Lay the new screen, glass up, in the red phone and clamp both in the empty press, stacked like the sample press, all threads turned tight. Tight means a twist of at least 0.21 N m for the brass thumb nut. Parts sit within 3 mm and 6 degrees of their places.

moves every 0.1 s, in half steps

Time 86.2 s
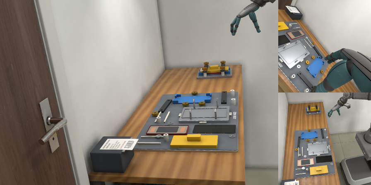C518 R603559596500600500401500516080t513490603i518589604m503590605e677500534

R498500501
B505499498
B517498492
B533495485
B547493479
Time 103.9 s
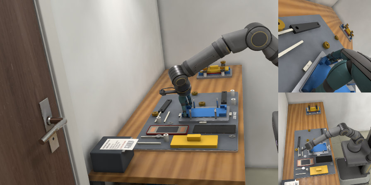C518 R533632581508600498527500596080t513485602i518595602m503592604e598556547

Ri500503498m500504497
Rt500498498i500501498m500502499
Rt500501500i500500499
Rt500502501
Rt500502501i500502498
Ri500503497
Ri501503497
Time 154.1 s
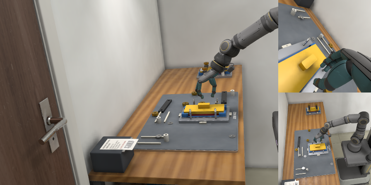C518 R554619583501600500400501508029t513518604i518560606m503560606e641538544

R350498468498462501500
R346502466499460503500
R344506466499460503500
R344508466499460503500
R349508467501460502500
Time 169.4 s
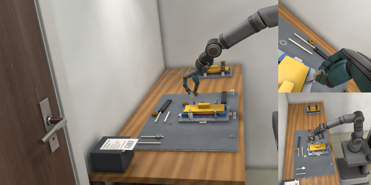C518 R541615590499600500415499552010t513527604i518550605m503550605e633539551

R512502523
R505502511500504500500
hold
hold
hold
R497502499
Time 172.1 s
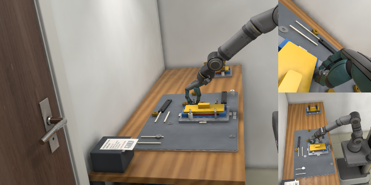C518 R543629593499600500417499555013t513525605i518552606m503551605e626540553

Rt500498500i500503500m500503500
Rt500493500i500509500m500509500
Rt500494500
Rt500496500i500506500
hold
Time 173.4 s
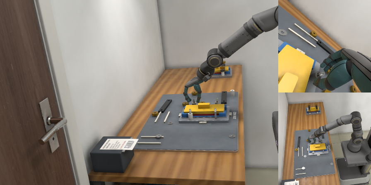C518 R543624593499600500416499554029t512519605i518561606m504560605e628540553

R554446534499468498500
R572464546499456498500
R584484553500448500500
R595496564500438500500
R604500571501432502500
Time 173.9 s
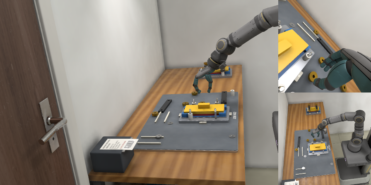C518 R558619602501600500404501527029t512519605i518561606m504560605e636538552

R610500575501426502500
R615502577502424504500
R617504576501424502500
R617504576501424502500
R609502571500430500500
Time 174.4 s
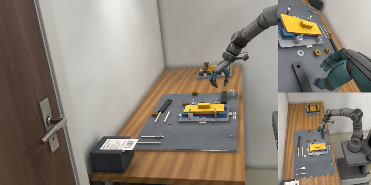C518 R580620617500600500402500478029t512519605i518561606m504560605e634540560

R597504563500438500500
R575502548500452500500
R554502534500466500500
R533502521499478498500
R518502512
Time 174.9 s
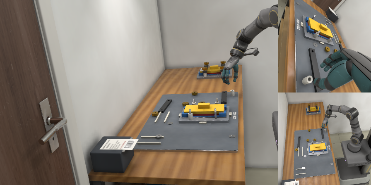C518 R593620625499600500412499452029t512519605i518561606m504560605e631543570

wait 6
R497498499
hold
hold
hold
R500516500
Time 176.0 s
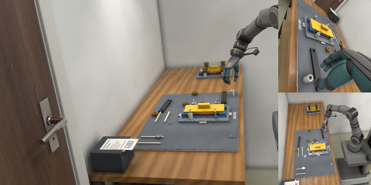C518 R593620626500600500413500451029t512519605i518561606m504560605e631544571

R502534499
R502552499
R500560500
R500556500
R498544501
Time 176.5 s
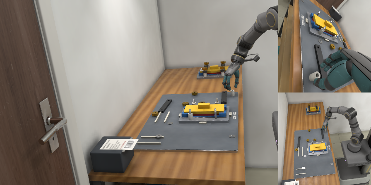C518 R593629626500600500413500451029t512519605i518561606m504560605e629545574

R500528500
hold
hold
hold
hold
Rt500503500i500495500m500497500
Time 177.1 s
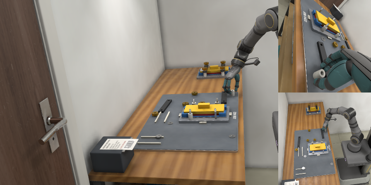C518 R594632626500600500413500451029t512519605i518561606m504560605e629546575

Rt500505500i500493500m500495500
Rt500505500i500493500m500495500
Rt500505500i500493500m500495500
Rt500504500i500493500m500495500
Rt500504500i500493499m500495500
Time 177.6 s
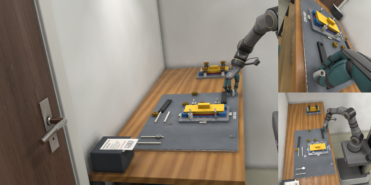C518 R594632626500600500413500451015t513525605i518551606m504553605e629546575

Ri500494499m500495500
Rt500500499i500498499m500494500
Rt500503499i500497499m500499499
Rt501509498i499495498m500499499
Rt501512497i499494498
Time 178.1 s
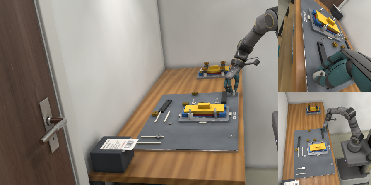C518 R594632626500600500413500451012t512525605i518548606m504550605e629546575

Rt501510498m500498499
hold
hold
Ri500493498
R498498501e490502496
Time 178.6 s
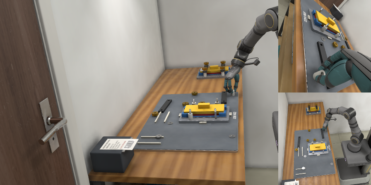C518 R594632626500600500413500451010t513526605i518548606m504550606e629546575

R497484497t501509497m500497498e491496489
R494468492500502500500t501510497
R481456465500514500500
R465454432500526500500
R447454396500540500500
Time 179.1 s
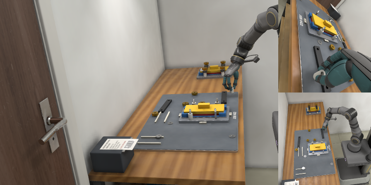C518 R591627622500600500411500455010t513526604i519548606m503550605e630543569

R435454373500550500500t501510497i499492497
R429454359500556500500t501511497m500496499
R426456353500558500500
R426458351499558503500
R425462349499558503500
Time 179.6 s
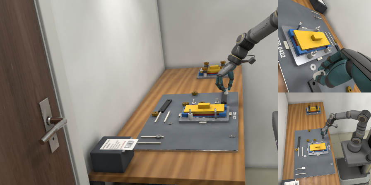C518 R580619598501600501401501485010t512526604i518548606m503550605e647538546

R423472350499560503500
R423482350498560501500
R427490359499558503500e515522413
R434494371499552503500
R447500396499540503500
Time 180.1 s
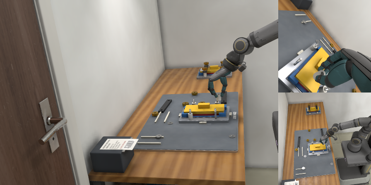C518 R566614570500600501403500524010t512526604i518548606m503550605e655541529

R462506425498528501500
R476508454498518501500
R487506475
R493504488
hold
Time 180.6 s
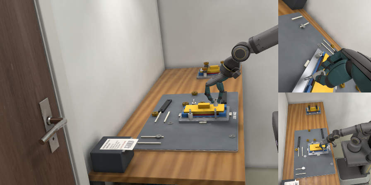C518 R559615557500600501408499540010t512526604i518548606m503550605e653543522

hold
hold
R496502502497500499500
R494506501
R494512501
R496518500
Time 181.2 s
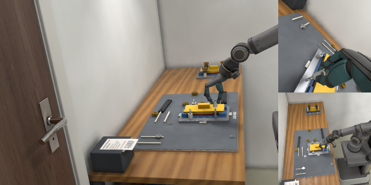C518 R559616557500600500408500540010t512526604i518548606m503550605e652543522

R498526501
R499534503
R499540503
R501546502
R500544500
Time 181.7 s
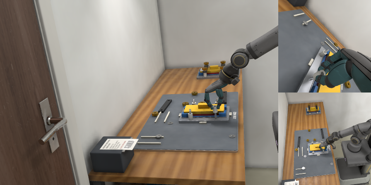C518 R559623557500600500408500540010t512526604i518548606m503550605e650542525

R500540500
R498532501
R498524501t502510497
Rt502508498i499494498m501498499
hold
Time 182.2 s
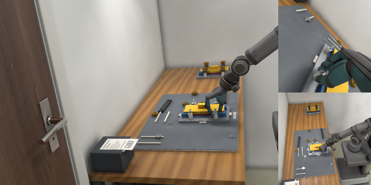C518 R559629557500600500408500540010t512526604i518547606m503550605e646541527

hold
hold
Rt501506498i499495498m500498499
Rt500502500i500498500m500499500
Rt500499500i500501500m500501500
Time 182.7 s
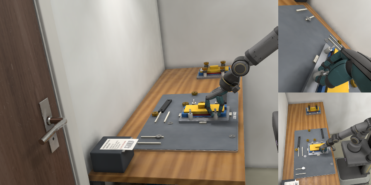C518 R559629557500600500408500540012t512525605i518548606m504550606e646541527

Rt500499500i500501500
Rt500499500i500502500m500502500
Rt501498500i500503500m500503500
Rt501495500i500507500m500506500
Rt501490500i500513500m500510500
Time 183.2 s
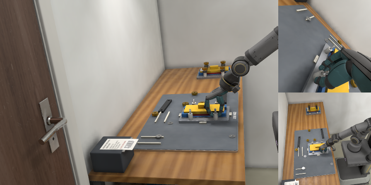C518 R559629557500600500408500540021t513521605i518554606m504555606e646541527

Rt500493500
Rt500496500
hold
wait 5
R499496503
R499478503
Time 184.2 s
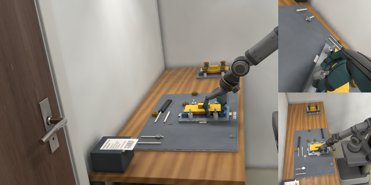C518 R559629557500600500408500540035t512515605i518563606m504562606e646541527

R496456506
R479440522
R457438547
R428456576500498500500
R410478599
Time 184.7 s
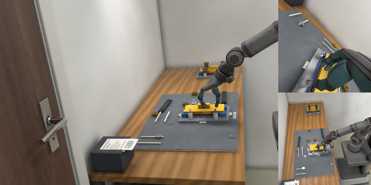C518 R554620562500600500408500540035t512515605i518563606m504562606e645540529

R400492608500496500500
R398496609e430504688
R397498609500496504500
R392506614
R390520619501498502500
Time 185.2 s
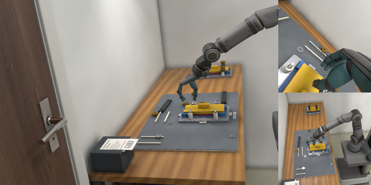C518 R534618582500600499407500537035t512515605i518563606m504562606e630541562

R388528620
R393528615502498499500
R401526605
R421520584503496501500
R442516562
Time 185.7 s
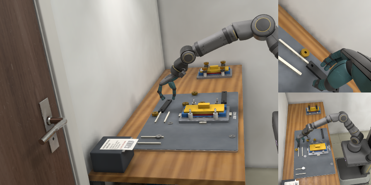C518 R514623604501600499407501536035t512515605i518563606m504562606e614556581

R462510538
R479506522
R489502511
R495500504
hold
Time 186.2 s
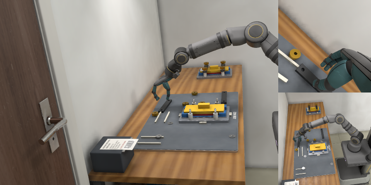C518 R509624609500600500406500535035t512515605i518563606m504562606e610561584

hold
R500502500
R499514498
R499530498
R499548498
R500560500
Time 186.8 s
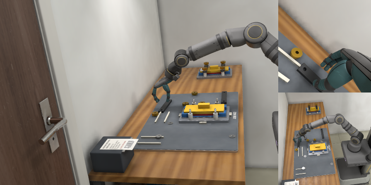C518 R509628609500600500406500535035t512515605i518563606m504562606e609562584

R500556500
R500546500e494516511
Re498512510
R500512500
hold
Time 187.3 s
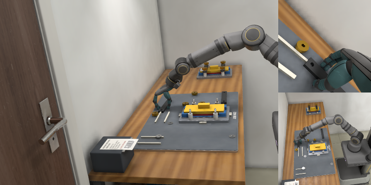C518 R509635609500600500406500535035t512515605i518563606m504562606e608565586

Ri499500500
Ri499499499
Rt500501500
Rt500504500i500495500m500497500
Rt500506500m500494500
Ri500495500
Rt500506500i500494500m500494500
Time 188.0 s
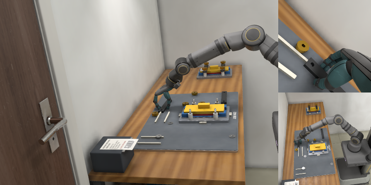C518 R509635608500600500406500535029t512518605i518559606m504560606e608565586

Rt500507500i500494500m500494500
Ri500494500m500494500
Rt500508499i500493499m500494499
Rt501506498i500497499m500498499
Rt501513497i500495498m500498498
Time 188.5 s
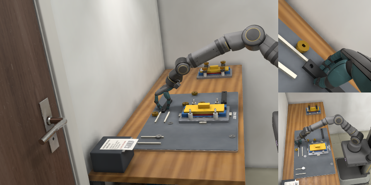C518 R509635608500600500406500535021t512519606i518552606m504553606e608565586

Rt502520495i500491497m500496498
R498500501t502524493i499489496m500494498
R498486501
R501468497t502522493i499489496
R518446477500498500500i500488496
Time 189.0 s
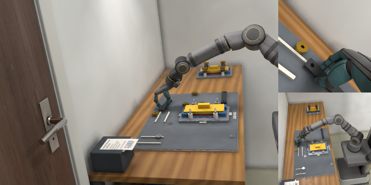C518 R509633608500600500406500535019t512522605i517553605m504553606e608564586

R539436449500496500500m500493497
R564434416500494500500
R581436389500492500500
R593440376500492500500
R597444370499490498500
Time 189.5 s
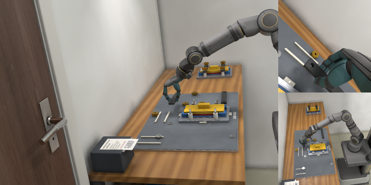C518 R522621591499600500405499531018t512522605i518553606m504553606e620550576

R593454376499492498500
R585466388501492497500
R564488416
R544508444
R524516470499498498500
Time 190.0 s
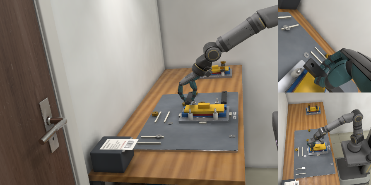C518 R536616573499600501404499527018t512522605i518553606m504553606e633539557

R511514485
R504506494
hold
R500500500499500498500
hold
hold
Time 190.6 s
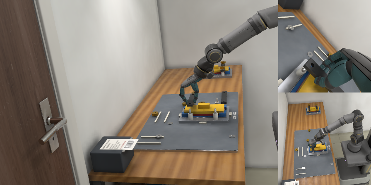C518 R537618572500600500404500527018t512522605i518553606m504553606e633539555

hold
R498506501502502504500
R498512501503504507500
R498514501504504509500
R500512500
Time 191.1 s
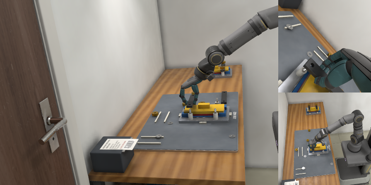C518 R536619572498600501404497528018t512522605i518553606m504553606e633539555

R500510500
R500510500
R498512501
R501514502
R501518502
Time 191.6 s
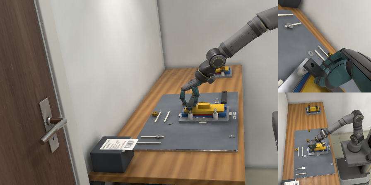C518 R536622572496600502404496529018t512522605i518553606m504553606e633539555

R501520502
R500522500504502498500
R497522499507500497500
R497516499507500497500
R498510501
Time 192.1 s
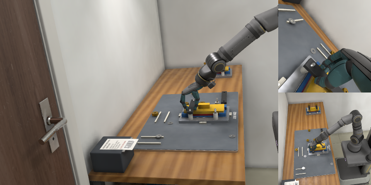C518 R536626571497600505404496529018t512522605i518553606m504553606e631540556

R500504500
R500502500
hold
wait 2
Rt501515496i499490496m500494497
Rt500505499i500497499m500498499
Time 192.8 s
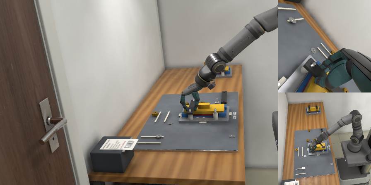C518 R536626571498600506404496529019t512522605i518553606m504554606e630540556

Rt500499500i500501500m500501500
Rt500499500i500501500m500501500
Rt500498500i500502500m500502500
Rt500497500i500502500m500502500
Rt500494500i500507500m500506500
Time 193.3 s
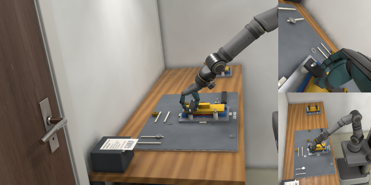C518 R536626571498600506404496529023t512520605i518556606m503556606e630540557

Rt500492500i500508500m500507500
Rt501492500i500506500
Ri500502500
hold
hold
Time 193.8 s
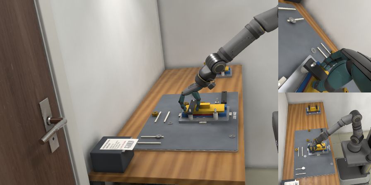C518 R536626571498600506404496529037t513513604i518563606m503563606e630540557

R501496502
R502478504
R507460510t500499500
R523454527t500503500
R543462549499500498500t500504500
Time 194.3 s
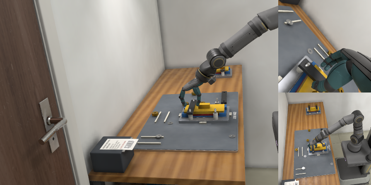C518 R538621573498600506404496529037t513513605i518563606m503563606e633539554

R561476572497498499500
R579488593
R589496608496496500500
R598502617
R602508622496496500500
